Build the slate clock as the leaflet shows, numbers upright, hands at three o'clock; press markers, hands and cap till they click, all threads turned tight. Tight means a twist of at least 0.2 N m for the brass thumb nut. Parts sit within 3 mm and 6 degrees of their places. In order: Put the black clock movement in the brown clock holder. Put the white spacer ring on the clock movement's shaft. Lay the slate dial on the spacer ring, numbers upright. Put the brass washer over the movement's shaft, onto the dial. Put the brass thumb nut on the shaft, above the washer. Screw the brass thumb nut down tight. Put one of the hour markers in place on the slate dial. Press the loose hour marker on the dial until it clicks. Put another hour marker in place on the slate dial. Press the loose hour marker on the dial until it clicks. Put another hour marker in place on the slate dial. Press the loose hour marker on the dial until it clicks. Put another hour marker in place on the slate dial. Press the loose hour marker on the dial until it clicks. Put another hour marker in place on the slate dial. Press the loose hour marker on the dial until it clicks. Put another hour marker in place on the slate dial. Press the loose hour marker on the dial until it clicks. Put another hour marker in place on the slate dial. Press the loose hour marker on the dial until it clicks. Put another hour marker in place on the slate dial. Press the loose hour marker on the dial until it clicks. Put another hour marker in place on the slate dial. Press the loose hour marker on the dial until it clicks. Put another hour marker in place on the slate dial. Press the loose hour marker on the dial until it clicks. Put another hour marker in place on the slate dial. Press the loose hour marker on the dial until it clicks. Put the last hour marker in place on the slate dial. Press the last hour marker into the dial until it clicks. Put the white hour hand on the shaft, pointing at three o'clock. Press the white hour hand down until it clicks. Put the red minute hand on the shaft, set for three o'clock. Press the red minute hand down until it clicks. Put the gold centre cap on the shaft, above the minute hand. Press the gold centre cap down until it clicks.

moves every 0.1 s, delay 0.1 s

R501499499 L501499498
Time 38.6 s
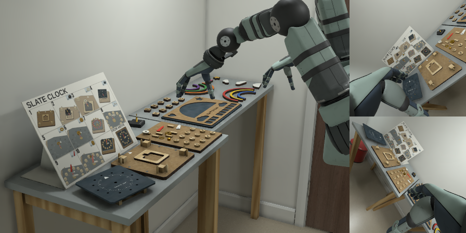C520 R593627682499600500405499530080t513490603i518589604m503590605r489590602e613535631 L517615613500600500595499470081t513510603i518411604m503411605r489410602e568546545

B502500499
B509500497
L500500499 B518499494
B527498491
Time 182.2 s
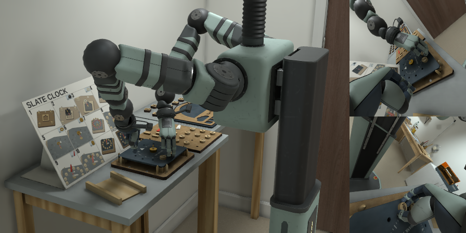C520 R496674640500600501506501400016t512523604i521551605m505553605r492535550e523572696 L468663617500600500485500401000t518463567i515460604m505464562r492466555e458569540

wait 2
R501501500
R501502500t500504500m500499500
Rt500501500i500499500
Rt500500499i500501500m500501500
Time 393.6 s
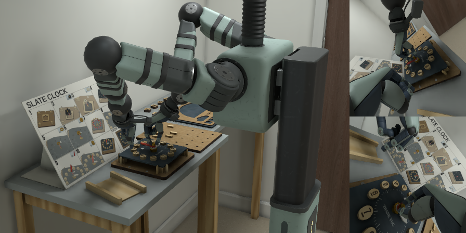C520 R481668648500600500403500523002t513528604i513549606m506537554r492535548e515564679 L465660618500600500494500400000t518463567i514459605m505464562r492466555e459567538

R501499500t500499500i500501500m500499501r500499501
R502500500
R502500500t500499500i500501500
R502495500t500499500i500501500
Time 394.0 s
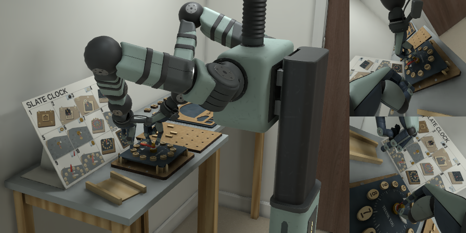C520 R481668648500600500403500523004t512527605i513551606m506537554r492534548e515564679 L465660617500600500494500400000t518463567i514459605m505464562r492466555e459567538

R502491500t500503500i500498500m500499509r500499507
R502493500501500500500t500506500
Rr500500505
Rt500506500
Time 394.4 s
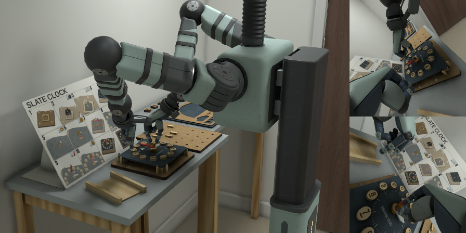C520 R481666648500600500403500523001t512529605i513550606m506536561r492533554e516562679 L465660618500600500494500400000t518463567i514459605m505464562r492466555e459567538

Rt500505500
Rt501505498i501493498m500501500
Rt502515494i503482493m500500498r500500498
Rt503523488i505474487m500500497
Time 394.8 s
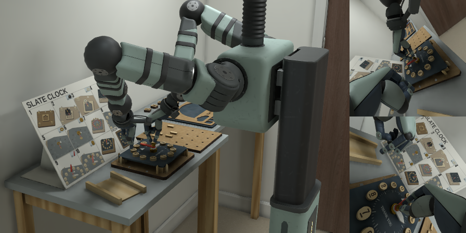C520 R481666648500600500403500523000t513536604i513548606m506536563r492534555e516562679 L465660618500600500494500400000t518463567i514459605m505464562r492466555e459567538

Rr500500497
Rt502513494i503486494m500500497
Rt502503498i501496498m500500497r500500498
Rt502499500i501499500r500500498
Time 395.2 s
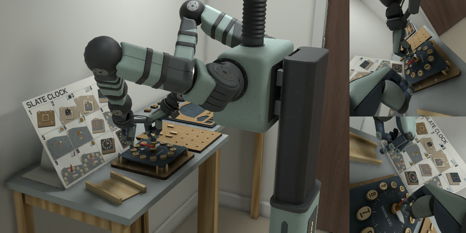C520 R481666648500600500403500523000t511537603i514544605m506536559r492534552e516562679 L465660617500600500494500400000t518463567i514459605m505464562r492466555e459567538

R502501500t501499499i501500500m500500497r500500498
R502502500r500501498
R502504500t500501499m500501499r500501499
R502505500t501506498i501494498m500500501r500501501
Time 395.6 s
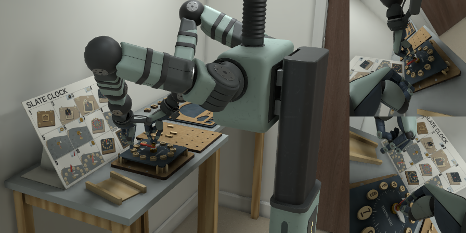C520 R481666648500600500403500523000t512534603i515545605m506536556r492534550e516562679 L465660617500600500494500400000t518463567i514459605m505464562r492466555e459567538

R503506500t501508497i501492497
R504509500t501502500i500499500m500500499r500501500
Rt501504499i500497499m500501500 L501500500
Rt501505499i500496499m500500501r500500501
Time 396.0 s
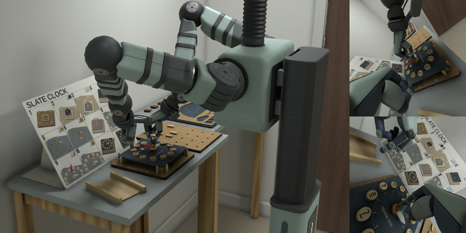C520 R481667648498600501403498523000t512535603i515543604m506537556r492535550e515563679 L466660617500600500494500400000t518463567i514459605m505464562r492466555e459567538

Rm500500502
Rr500499502
Rm500500501
R505511501t502506499m500500501
R505514501i501495498
R505516501
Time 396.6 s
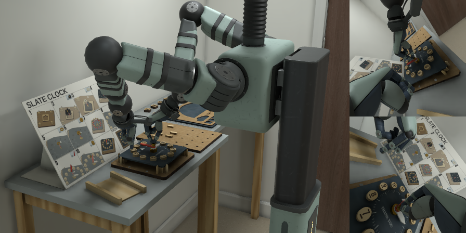C520 R481667648498600501403498523000t512535603i514543605m506537558r492535552e515563679 L466660617500600500494500400000t518463567i514459605m505464562r492466555e459567538

R505518501
R505519501 L499500501500500500500
hold
hold
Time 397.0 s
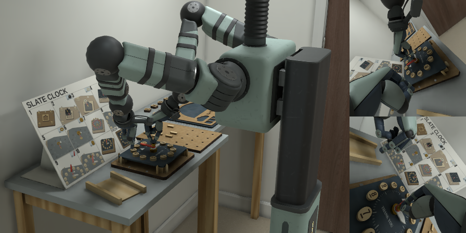C520 R481667648497600501403497523000t512536603i514544605m506537558r492535552e515564679 L466660617500600500494500400000t518463567i514459605m505464562r492466555e459567538

R505515501
R504512501
R504508501
R503504500
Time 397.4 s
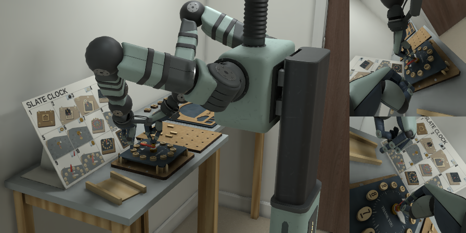C520 R481666648499600501403499523000t512536604i515544605m506537558r492535552e516563679 L465660617500600500494500400000t518463567i514459605m505464562r492466555e459567538

R503500500
R503496500i500495498
R503489500t501500499i500499499m500500501r500500501
R502485500t501492500i499507500m500500503r500499502
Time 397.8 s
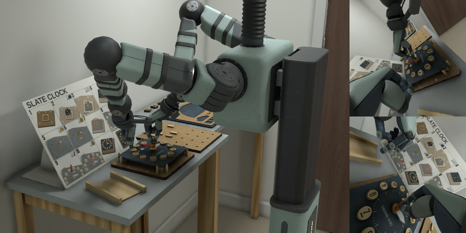C520 R481665648500600500403500523000t512536604i514544605m506537558r492535552e516562678 L465660617500600500494500400000t518463567i514459605m505464562r492466555e459567538

R502490499t501487501i499512501m500500504r500499503
R501496500t500488501
Ri499507500 L501500501
hold
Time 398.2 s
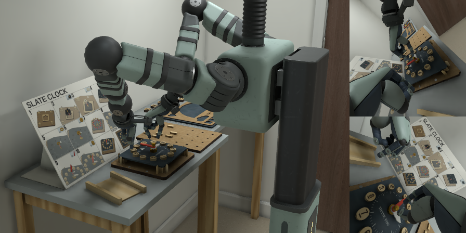C520 R481662648500600501403500523009t513524605i513555606m506537562r492533555e518558678 L465660617500600500494500400000t518463567i514459605m505464562r492466555e459567538

hold
hold
R502502499499493500500
R502503499499486500500e510509528
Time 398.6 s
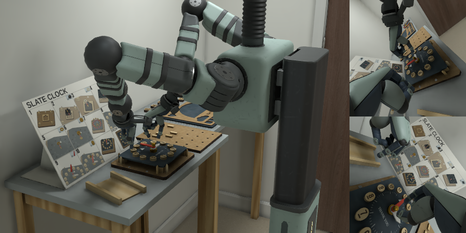C520 R481662648500600500402500522012t512522604i513557605m506537563r492534555e518558678 L465660617500600500494500400000t518463567i514459605m505464562r492466555e459567538

R502503501500483500500
R502503501500483500500 L502500502500499500500
R501503500499483500500 L508502505502496501500
R501503499499483500500 L516504509505492501500
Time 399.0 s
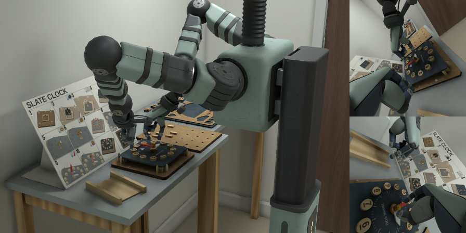C520 R481663648500600500400500497012t512522604i513557605m506537563r492534555e523562690 L466660618500600501495501400000t518463567i514459605m505464562r492466555e459567538

R501503500500482500500 L524507514506490501500
R501503500500482500500 L531510520506489501500
R501503500499483501500 L536512526505489501500
R501503501499483500500 L538515528505490501500
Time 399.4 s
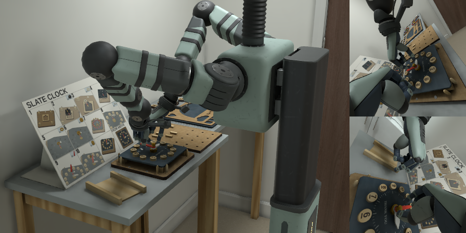C520 R481665648500600500404500471012t512522604i513557605m506537563r492534555e528565698 L477664625498600509511509401000t518463567i514459605m505464562r492466555e456571545

R501503500500482500500 L529517524506490501500
R501503500500484500500 L516519518506489501500
R501501498500490500500 L506516511506489501500
L501511506506491501500
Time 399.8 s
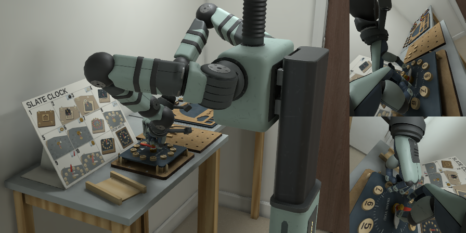C520 R481666648500600500414500449012t512522604i513557605m506537563r492534555e531568702 L487671636495599516526517405000t518463567i514459605m505464562r492466555e453582563

R501499499 L499506502504494501500
hold
hold
R501500500
